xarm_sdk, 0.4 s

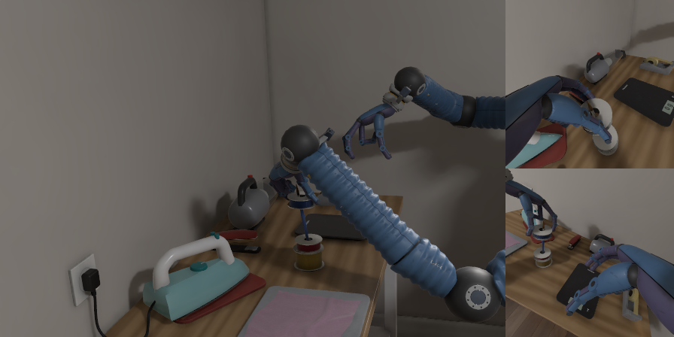R 740 10 243, 0 42 -91, 100 0 0, 86, tips 15 -9 142, 24 92 142, 6 92 142, -9 32 70. L 880 241 191, -21 -45 -87, -91 42 0, 73, tips 14 3 142, 23 -84 142, 6 -85 142, -10 -35 58. Camera 507 1638 684, 32 -91 -27, -95 -32 -7
right.set_servo_cartesian([739.6, 9.6, 243.1, 179.9, -25.0, 90.0])
right.set_gripper_position(626)
right.move_thumb(15.4, -8.6, 141.5)
right.move_index(24.2, 91.9, 142.3)
right.move_middle(6.3, 92.0, 142.4)
right.move_ring(-9.0, 31.6, 70.2)
left.set_servo_cartesian([879.7, 240.9, 190.8, -179.8, -29.8, -115.1])
left.set_gripper_position(533)
left.move_thumb(14.4, 3.1, 142.3)
left.move_index(23.2, -84.0, 142.3)
left.move_middle(6.1, -85.4, 142.0)
left.move_ring(-9.5, -35.5, 58.0)

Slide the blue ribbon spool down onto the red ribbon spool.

right.set_servo_cartesian([739.6, 9.7, 243.1, 179.9, -25.0, 90.0])
right.set_gripper_position(625)
right.move_thumb(15.4, -8.2, 141.7)
right.move_index(24.1, 91.8, 142.3)
right.move_middle(6.3, 92.2, 142.4)
right.move_ring(-9.0, 31.7, 69.8)
left.set_servo_cartesian([864.8, 241.2, 121.5, -179.9, -29.9, -115.1])
left.set_gripper_position(423)
left.move_thumb(15.0, -7.8, 144.9)
left.move_index(23.2, -78.5, 141.3)
left.move_middle(6.6, -78.6, 140.6)
left.move_ring(-9.6, -35.5, 58.0)
